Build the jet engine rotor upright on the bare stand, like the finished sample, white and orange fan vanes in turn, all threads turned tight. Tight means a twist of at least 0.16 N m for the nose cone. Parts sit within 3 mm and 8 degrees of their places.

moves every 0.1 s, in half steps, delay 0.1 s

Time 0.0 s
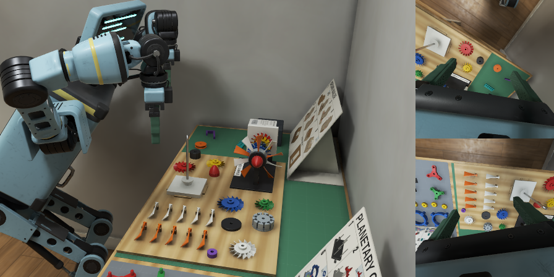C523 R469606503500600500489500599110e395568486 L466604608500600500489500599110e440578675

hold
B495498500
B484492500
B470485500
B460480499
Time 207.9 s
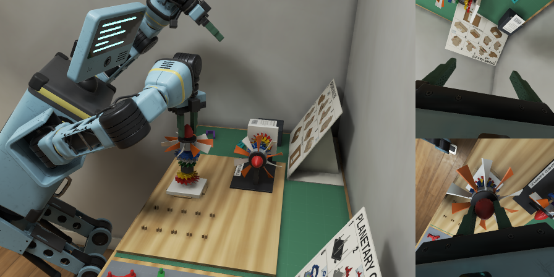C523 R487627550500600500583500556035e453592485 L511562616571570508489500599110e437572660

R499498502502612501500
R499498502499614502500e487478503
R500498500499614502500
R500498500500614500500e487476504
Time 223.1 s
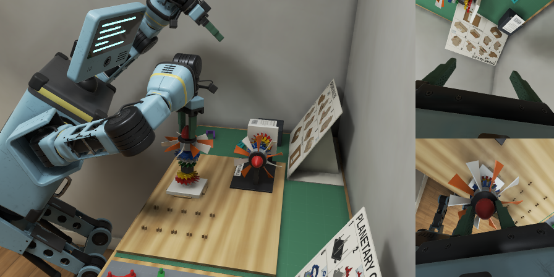C523 R487627550499600500568500427043e456597485 L511562616571570508489500599110e438572660

R500500500501388498500
R500500500498386499500e509514505
R500500500498386499500
R500500500500388500500
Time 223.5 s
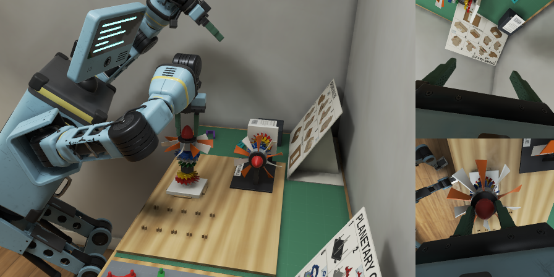C523 R487627550500600500600500502043e457601485 L511562616571570508489500599110e437572660

R500502500500388500500e506516501
R501500498500386500500
R500498500501388498500
R500500500500392500500e504508502
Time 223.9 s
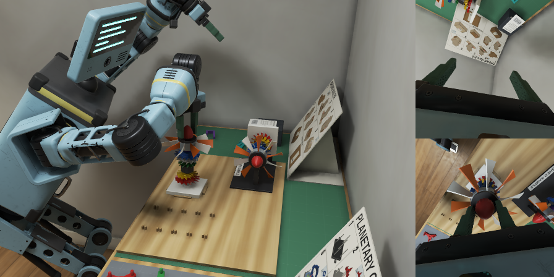C523 R487627550500600500565500576043e459604486 L511562616571570508489500599110e438572660

R500502500500392500500
R500500500500392500500e496492498
R500500500501392498500e494490495
R500498500501390498500
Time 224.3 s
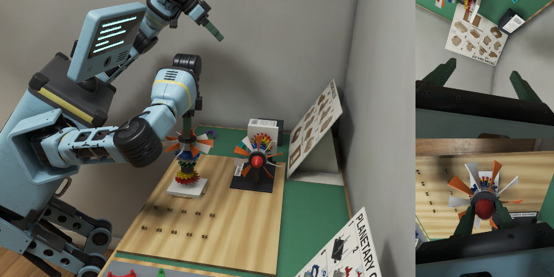C523 R487627550500600500482500598043e459605486 L511562616571570508489500599110e438572660

R500502500500406500500e503502504
R500502500498434499500e491482495
R500500500500462500500
R500498500500484500500
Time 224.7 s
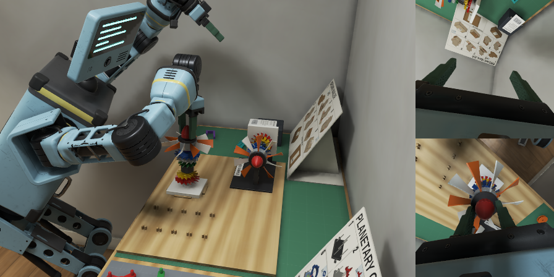C523 R487627550500600500437500577043e459604486 L511562616571570508489500599110e438572660

Re498496499
hold
hold
R500500500500504500489
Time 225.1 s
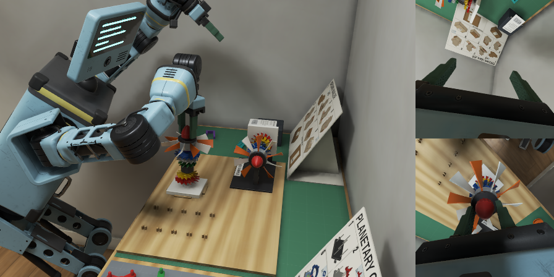C523 R487627550500600500434500575043e458603486 L511562616571570508489500599110e438572660

R500500500500518500500e489480495
R500500500500538500500
R500500500500570500500e488478496
R500500500500598500500
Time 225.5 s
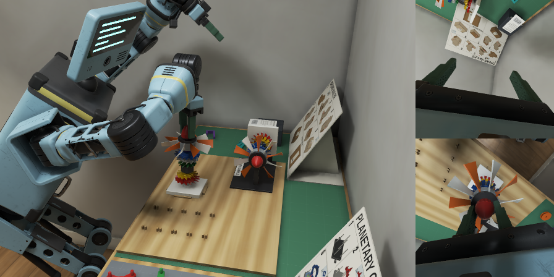C523 R487627550500600500450500587036e457600485 L511562616571570508489500599110e438572660

R500500500500610500495e488480496
R500500500499612502500
R500500500499612502500
R500500500500610500500
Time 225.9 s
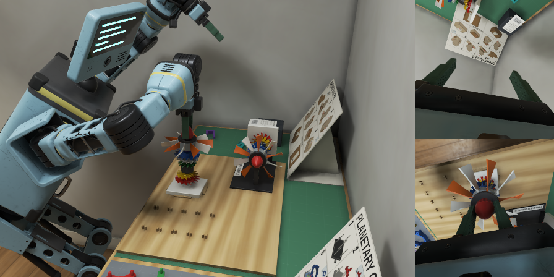C523 R487627550500600500528500596036e455596485 L511562616571570508489500599110e438572660

R500500500500610500500
R500500500500612500500
R499500502500614500500e489480499
R499500502500614500500
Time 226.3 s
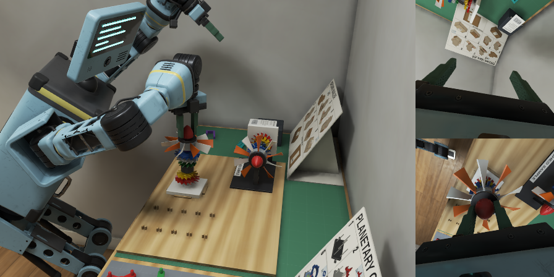C523 R487627550500600500589500545036e454594485 L511562616571570508489500599110e438572660

R499500502500614500500
R499500502502612501500e486476502
R499500502502612501500
R499500502499614502500
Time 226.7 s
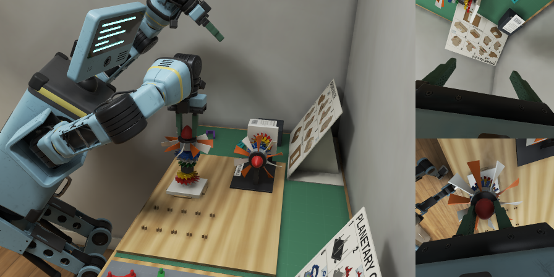C523 R487627550500600500593500464036e451589484 L511562616571570508489500599110e438572660

R500500500499614502500
R499502502502614501500e485476503
R499502502500612500500
R499502502500614500500
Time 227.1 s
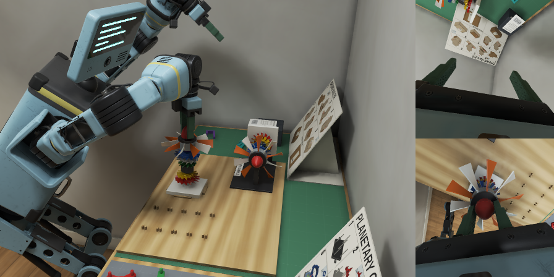C523 R487627550500600500535500407036e448585485 L511562616571570508489500599110e438572660

R500502500502614501500e495490502
R500502500502612501500e500498500
R500502500500612500500e502502501
R499500502500614500500e502502501
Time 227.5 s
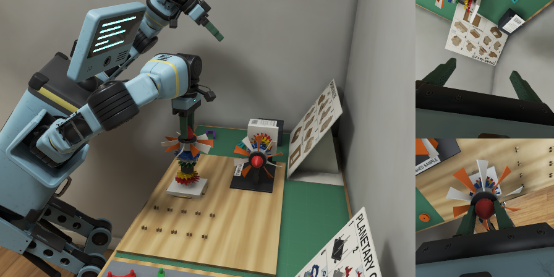C523 R487627550500600500454500411036e447582486 L511562616571570508489500599110e438572660

R499500502502614501500
R500500500502610501500e501502498
R500500500500588500500e510514498
R500500500500556500510e515524497
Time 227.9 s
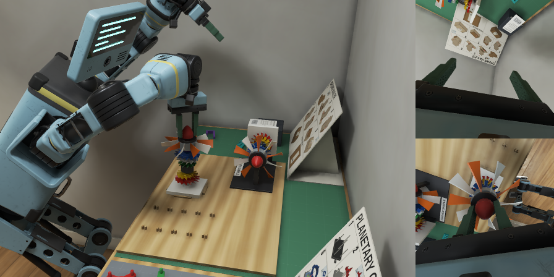C523 R487627550500600500404500472036e446582486 L511562616571570508489500599110e438572660

R500500500502514501507e521534495
R500502500502476501500
R500500500500434500500
R500500500498404499500
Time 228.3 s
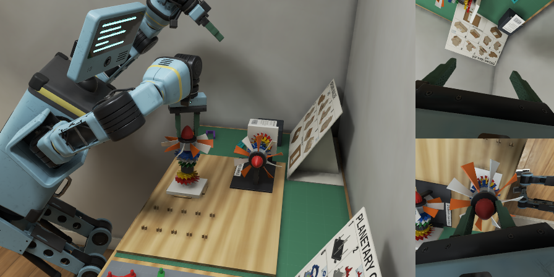C523 R487628550500600501404500473043e450588484 L511562616571570508489500599110e437572660

R500500500500390500500
R500500500500388500500
R500500500501386498500
R500500500501386498500
